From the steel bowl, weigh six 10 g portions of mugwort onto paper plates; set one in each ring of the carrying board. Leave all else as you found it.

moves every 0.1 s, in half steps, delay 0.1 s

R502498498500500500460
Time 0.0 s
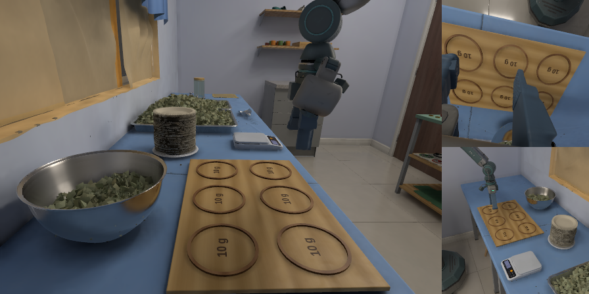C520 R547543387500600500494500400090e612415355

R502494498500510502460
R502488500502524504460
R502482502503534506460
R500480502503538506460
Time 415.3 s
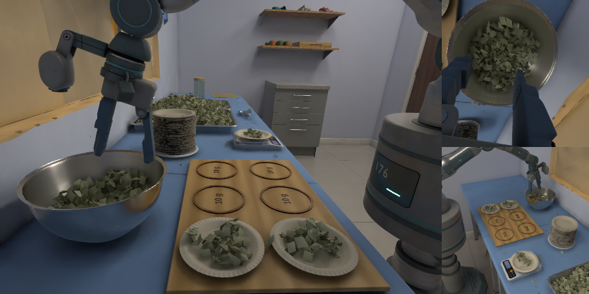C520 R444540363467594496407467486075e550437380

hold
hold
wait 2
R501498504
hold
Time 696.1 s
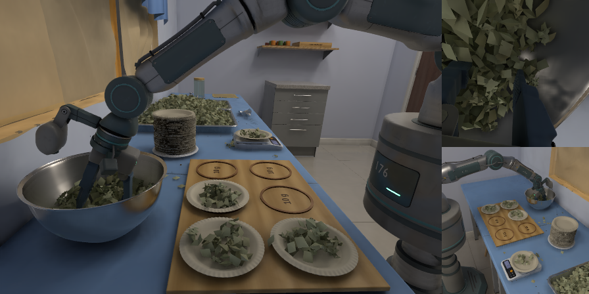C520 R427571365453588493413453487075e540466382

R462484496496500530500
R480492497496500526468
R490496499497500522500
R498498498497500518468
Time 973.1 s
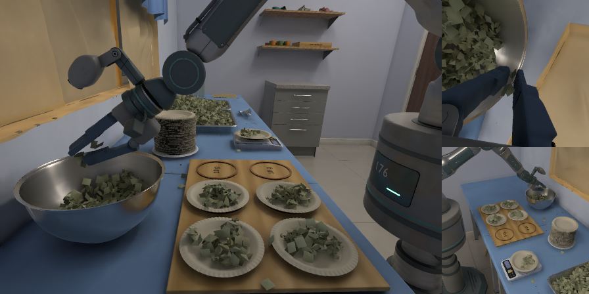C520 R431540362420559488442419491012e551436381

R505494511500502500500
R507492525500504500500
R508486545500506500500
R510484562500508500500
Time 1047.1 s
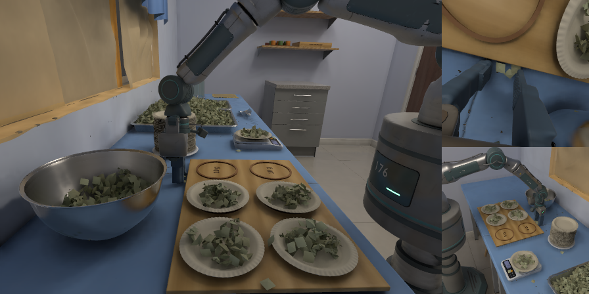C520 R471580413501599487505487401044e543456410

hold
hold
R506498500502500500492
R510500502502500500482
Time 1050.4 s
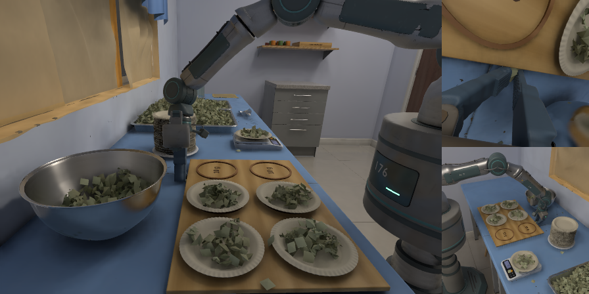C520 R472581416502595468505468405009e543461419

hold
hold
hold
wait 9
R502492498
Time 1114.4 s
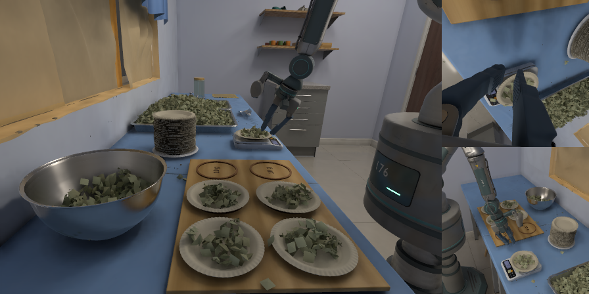C520 R542558480462589524417456533021e590411443

R521496541508484525500
R523498538507484525500
R522500539506484528500
R523500537503486528500
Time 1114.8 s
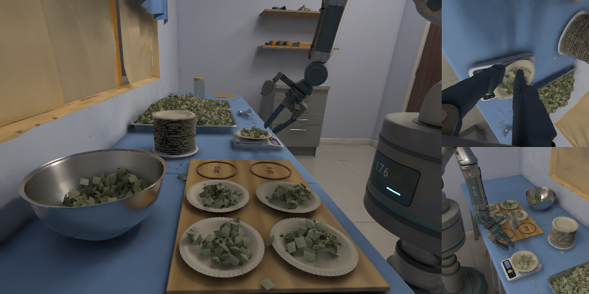C520 R546557488445580524422441520021e597414453

R524504537503486530500
R524506535502486531497
R525508533502484532500
R526508533500484535500
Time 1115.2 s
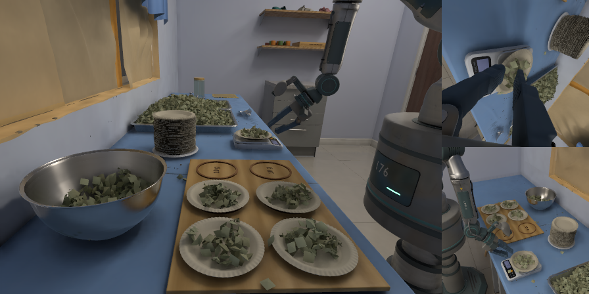C520 R550558496428567519434426512021e606423467

R527512531501482536500
R525512526502484534500
R516508514501488522500
hold
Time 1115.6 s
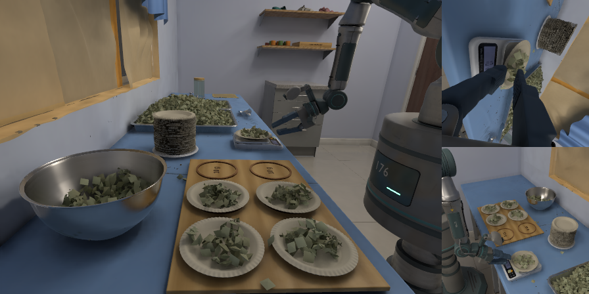C520 R555561502413548510452412504018e617437480

hold
hold
R502498500
R498508500
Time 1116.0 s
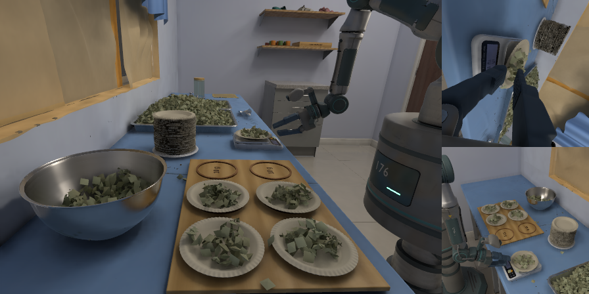C520 R555561503411544507456410503018e618440482

R488524501
R478530500
R472520501
R472506500
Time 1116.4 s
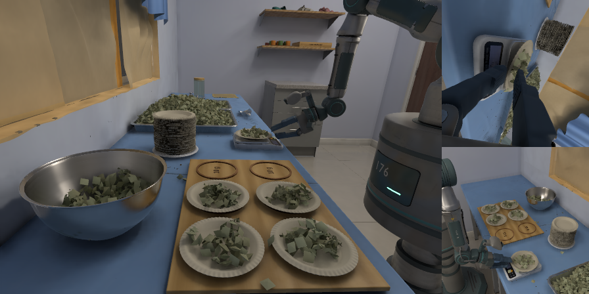C520 R553566503411544507456410503018e616444484

R472498501
R478494500
R488488501
R494484501
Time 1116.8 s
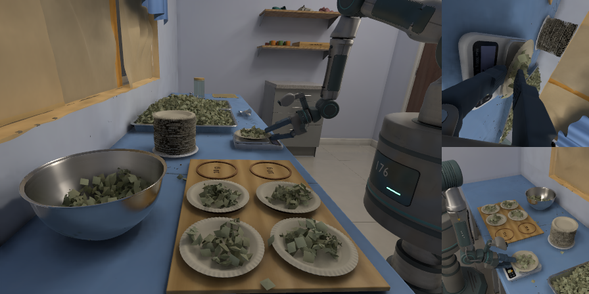C520 R547567504411544507456410504018e611445483

R492484501
R492488499
R496492498
hold
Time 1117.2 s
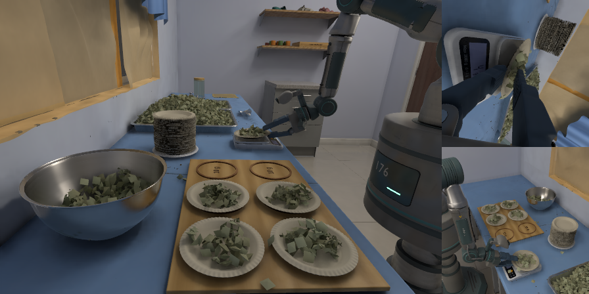C520 R545564504411545507456410503018e610443482

hold
R502498498500500502482
hold
hold
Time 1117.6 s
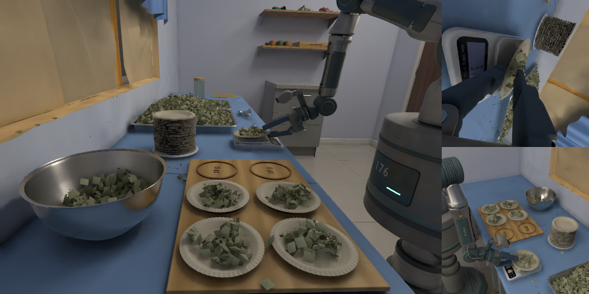C520 R545564504411544507456410503018e610443481

hold
hold
hold
hold
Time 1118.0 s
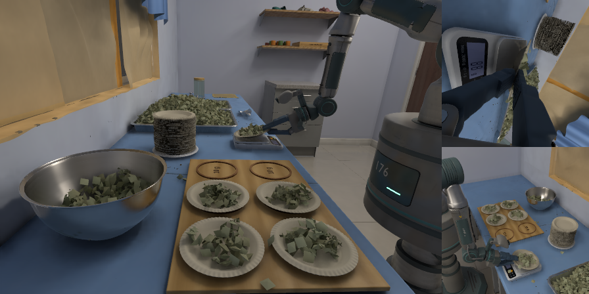C520 R545564504410544507457410503003e610443482

hold
hold
hold
R502482498501500512500
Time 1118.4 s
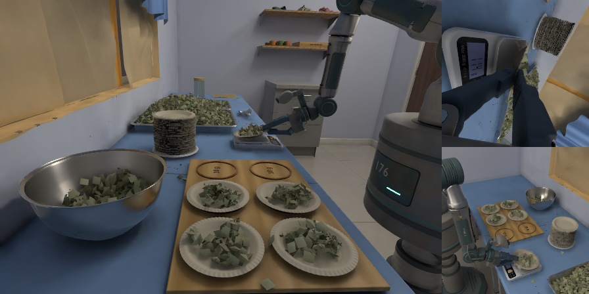C520 R545564504410543507457410503003e610443482

R502468498502500526500
R504458500503500534500
R504460500503500534500
R504472498502500524500
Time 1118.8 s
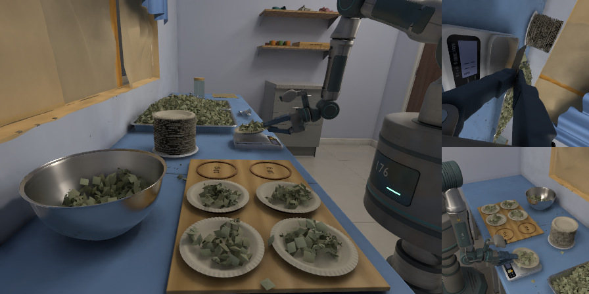C520 R545559504405531508469405503002e612446484

hold
hold
hold
hold
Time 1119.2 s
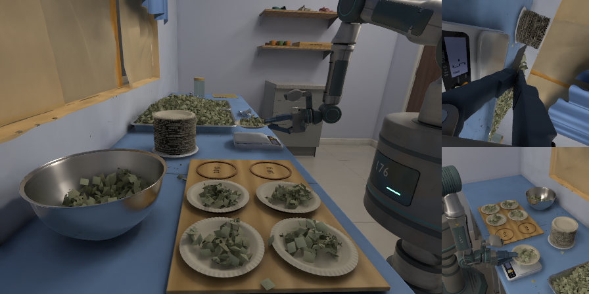C520 R546556504403521508479402502002e614449485

hold
hold
hold
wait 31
R487488469500494502500
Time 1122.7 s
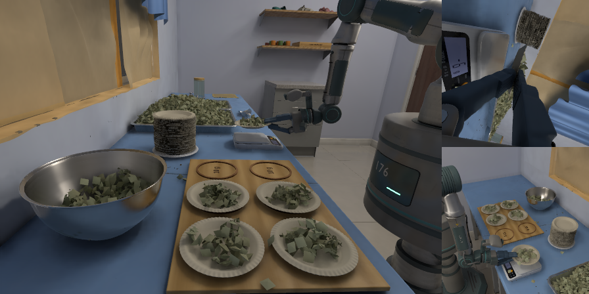C520 R546556504403521508479402502002e614449485

R470480439500490502500
R455480417500488502500
R451486415500488502500
R448494412500490502500
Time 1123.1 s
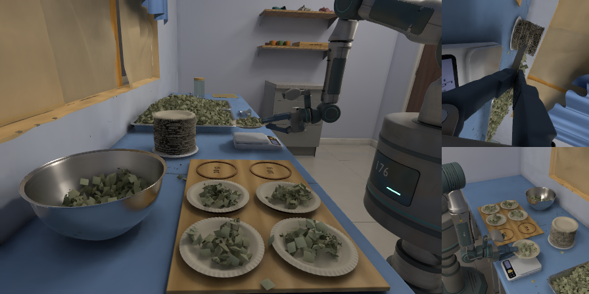C520 R541554494402521503479402501002e608447483

R444500411500492502500
R443506406500494502500
R444508406500494502500
R449508403
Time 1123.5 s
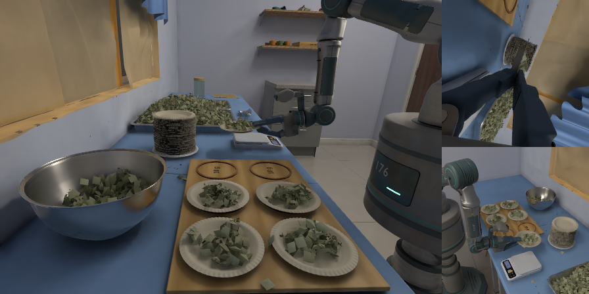C520 R529554477402520498480402500002e595447477

R452508403500496500500
R459508399500496500500
R461508397500494500500
R466508397500494500500
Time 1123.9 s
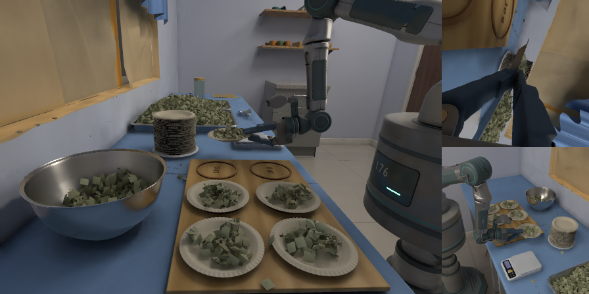C520 R519556458402520495480402499002e578450467

R469508394500494500500
R474508394
R479508398500496502500
R489504433
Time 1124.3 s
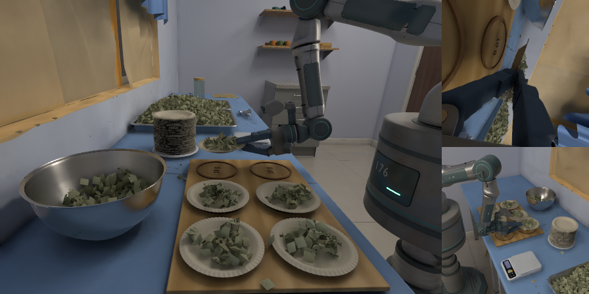C520 R513559437402520492480402499002e563453453

hold
R502498498500498500500
hold
hold
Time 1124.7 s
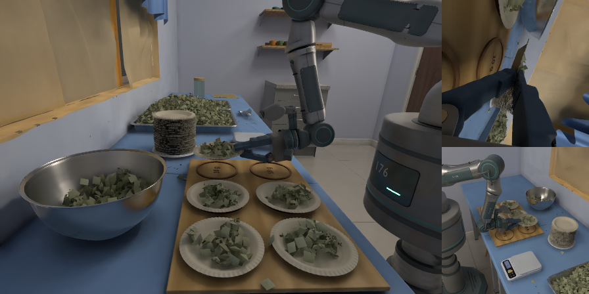C520 R511559429402519490481402498002e558455447

hold
hold
hold
R502496498
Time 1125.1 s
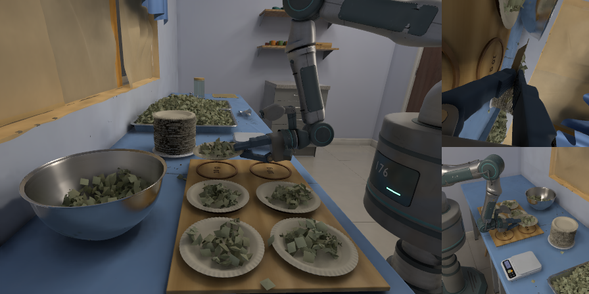C520 R511560429402519490481402498002e558455447

R498508498501500494500
R488534499502500480500
R484550499503500472500
R488546499502502480500
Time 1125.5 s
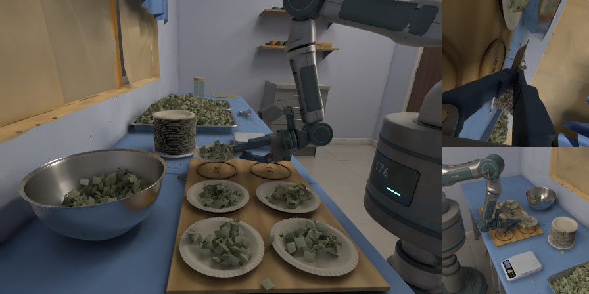C520 R510562428404524490476403498002e557454446

R496528498504502484510
R500508498502500476509
R498490500503500466521
R494486497503500462500
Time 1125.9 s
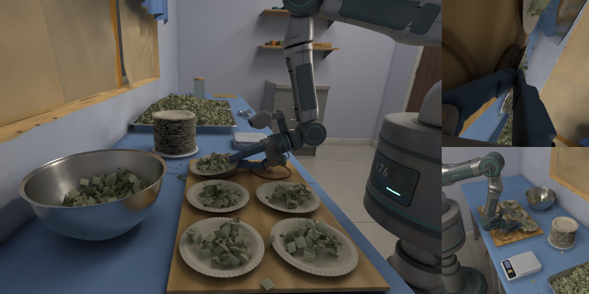C520 R508570428408539491462408496009e556451442

R492490497503500462519
R490496497503500462500
R492498499503500468500
R496498498504500482500
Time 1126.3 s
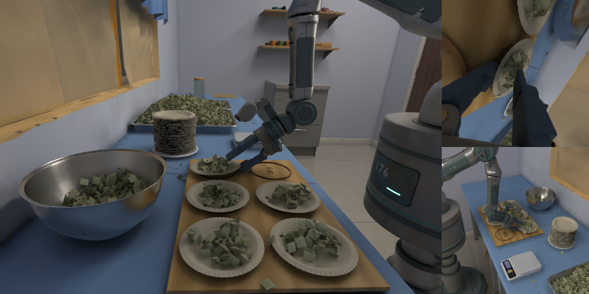C520 R506568428421561492439421494034e560434433

R508498499
R522500500
R532498503
R536500501
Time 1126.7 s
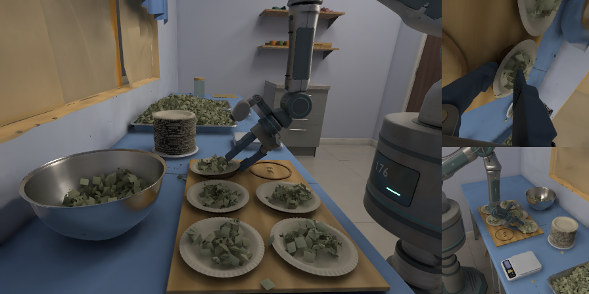C520 R507569428426567493433426493034e561431431

R534480501500500500500
R534438501
R526418502
R516444499
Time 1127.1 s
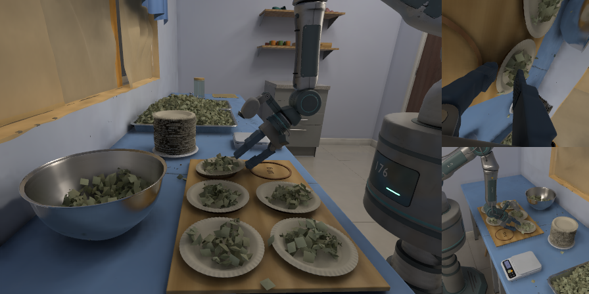C520 R514564429426567493433426493034e566426432

hold
hold
hold
hold
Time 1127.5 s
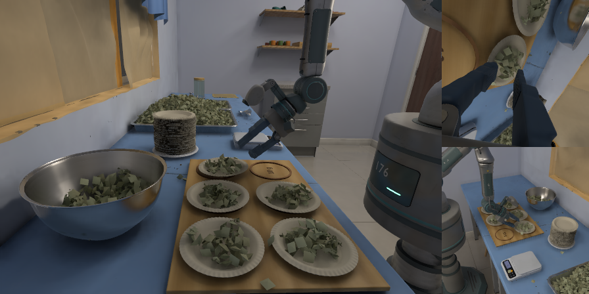C520 R515558429426567493433426493034e570420431

hold
R515514489500512500486
R526532480500526500474
R536544474500534500500
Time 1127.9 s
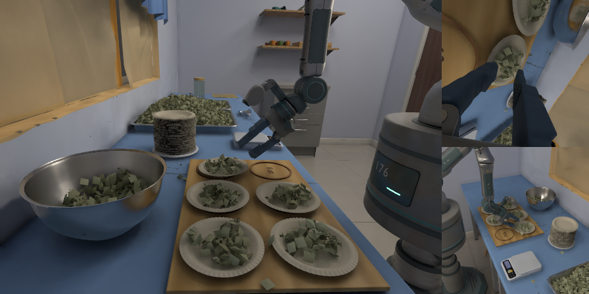C520 R516558429426567494433426495034e569421430

R536544476502532500468
R531546483502528500500
R525548487502520500500
R515546492500512500500
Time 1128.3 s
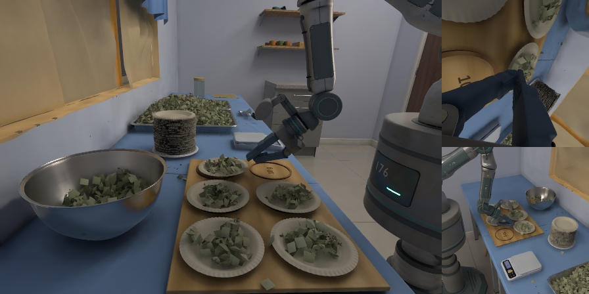C520 R522568425427567510434426509000e558431423

R506538497
R494522501
R484506503
R480498502
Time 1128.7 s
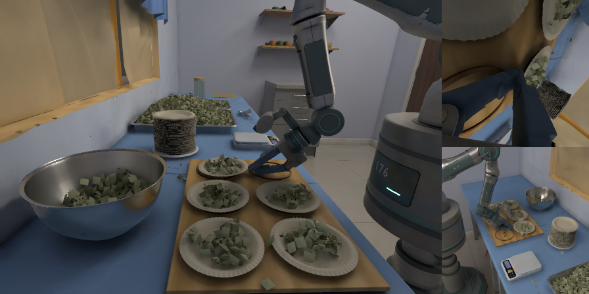C520 R523576424427567514434426513000e552440422

R478496502
R480498502
R484494501
R505482497
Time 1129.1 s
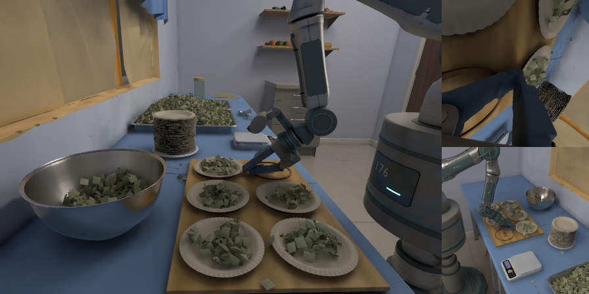C520 R519576425427567514434426513000e552439421

R525464495
R533436493
R525416495
R515434495
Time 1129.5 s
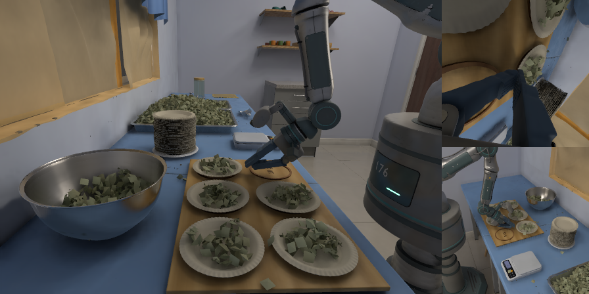C520 R522570424427567514434426513000e556433420

hold
hold
hold
hold
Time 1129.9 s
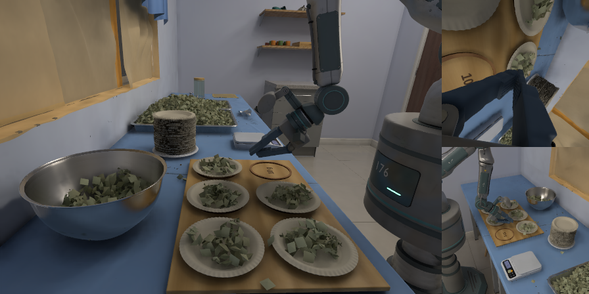C520 R524562424427567514434426513000e561424418

R468478513501502494500
R430462526502502487500
R407448533500504482500
R409450531498504480500
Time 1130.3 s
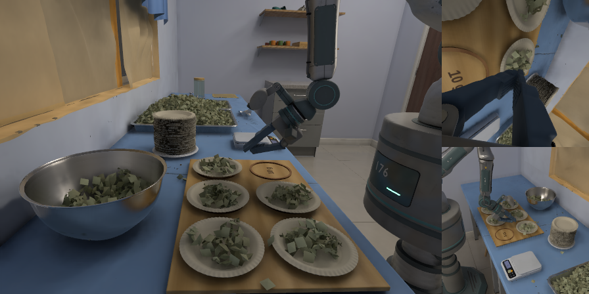C520 R517558426430570515431428513000e565419417

R411448531497504478500
R413450534497504478500
R419456531495506479500
R425462532494506481500
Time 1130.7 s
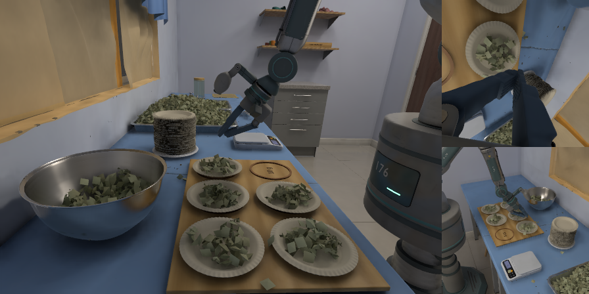C520 R499549433442580516422440516000e572411413

R435472522494504483500
R452478521495504487500
R465484515497504490500
R471486516498502492500
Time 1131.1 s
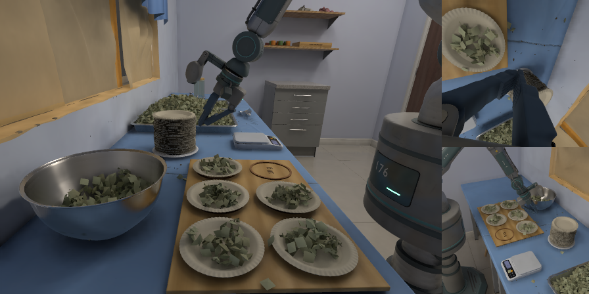C520 R485544438453587514416451521000e571412414

R470488512498502492500
R464486514495502491500
R444484522494504485500
R420480533492506479500
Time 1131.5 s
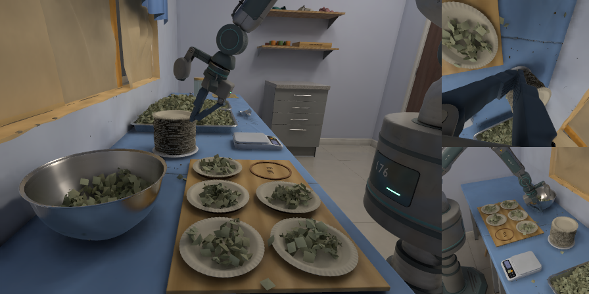C520 R478541441459590513413457524000e569415415

R405480538489506478500
R405480539489506478500
R413480536489504485500
R419478535492504490500
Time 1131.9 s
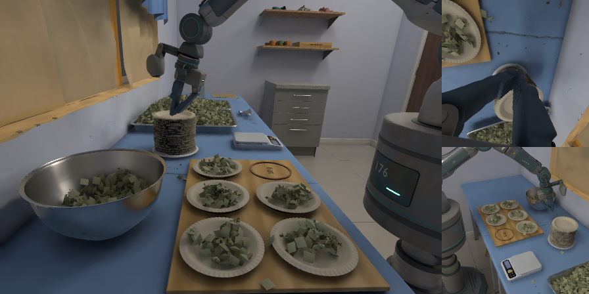C520 R461538449474596507408473530000e558430420

R441482526494502494500
R470490512
hold
hold
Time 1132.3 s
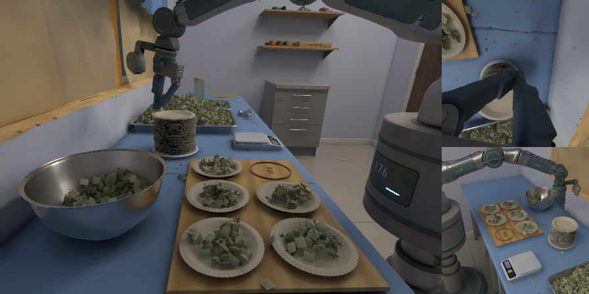C520 R448536454481598503407481533000e549449424

R501494497
hold
hold
hold
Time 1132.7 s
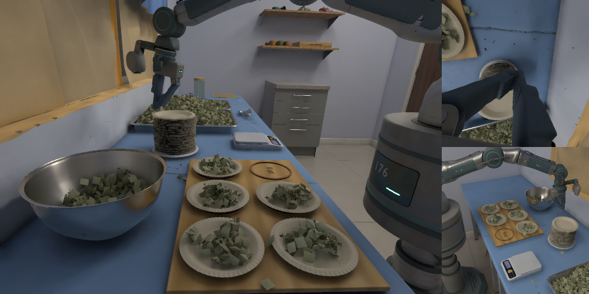C520 R448536454480598503408480532000e549448424

hold
hold
R505496496
hold
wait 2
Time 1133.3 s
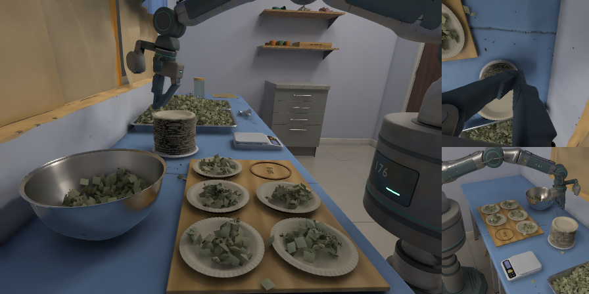C520 R448536454480598503408480532000e549448424

R501522502500502500500
R499546503
R499554503500502500500
R500536500
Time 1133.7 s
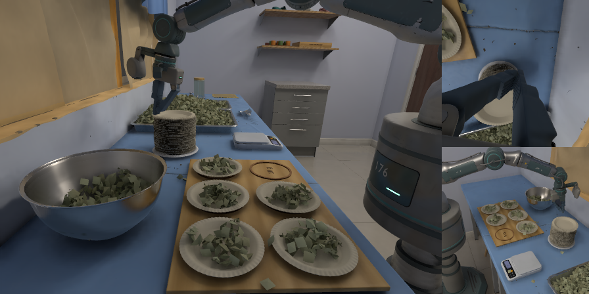C520 R448542454480598503408480533000e548451424

R504514499
hold
hold
hold
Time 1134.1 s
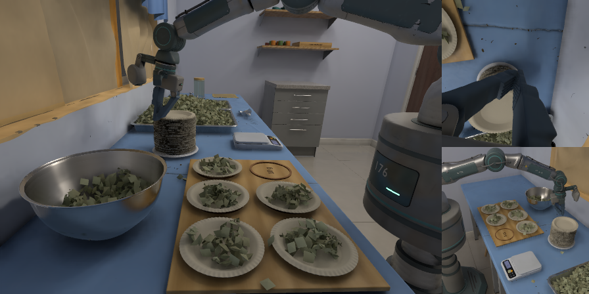C520 R448545455480598504408480534000e548453425

hold
R507496508
R511496517
R514494527
R512494528
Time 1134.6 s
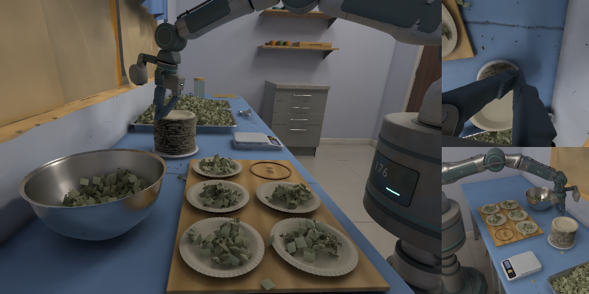C520 R449545457480598504408480533000e548453425

R509494518
R506496506
hold
hold
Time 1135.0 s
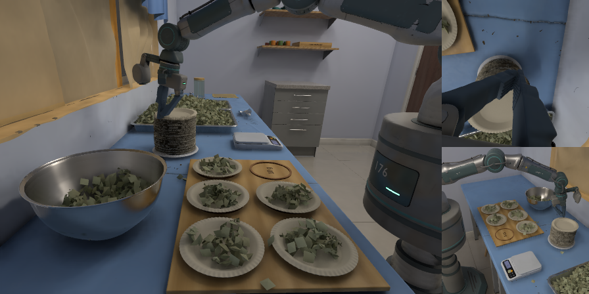C520 R450545460480598503408480534000e549453428

hold
R506496504
R508496510
hold
hold
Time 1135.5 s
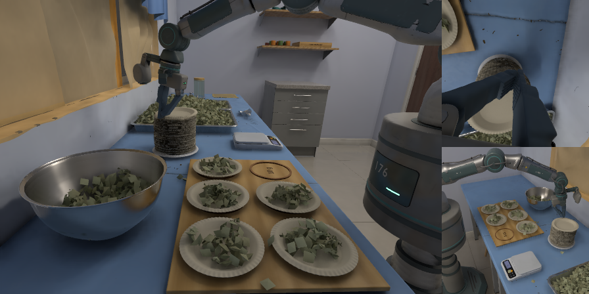C520 R450545462480598504408480534000e549453428

hold
hold
hold
R503496501
R503494501
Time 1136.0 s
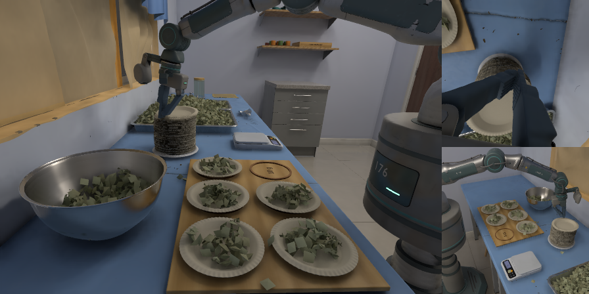C520 R450545462480598504408480534000e549453428

hold
hold
hold
R505496502
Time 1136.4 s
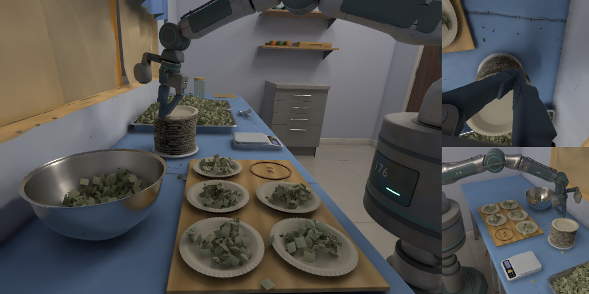C520 R450544462480598504408480534000e549453428

R506496504
R506496504
hold
hold
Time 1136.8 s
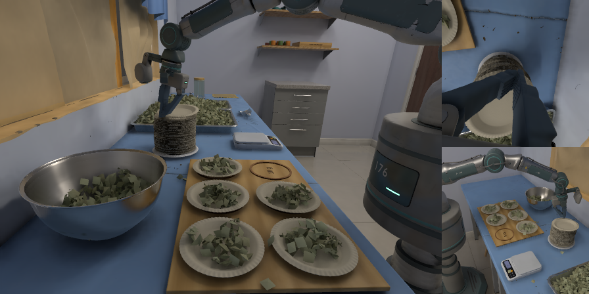C520 R451544463480598504408480534000e549453429

hold
R505498502
R507498508
hold
R505496502
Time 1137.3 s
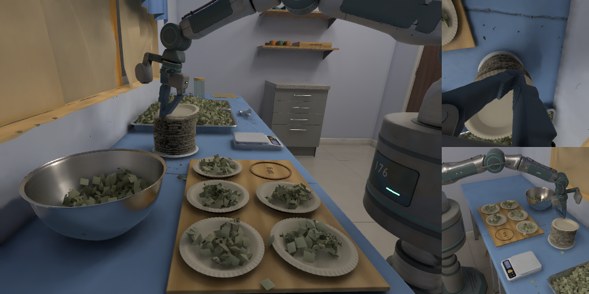C520 R451544464480598504408480534000e549453429

hold
hold
R504496501
R505496502
hold
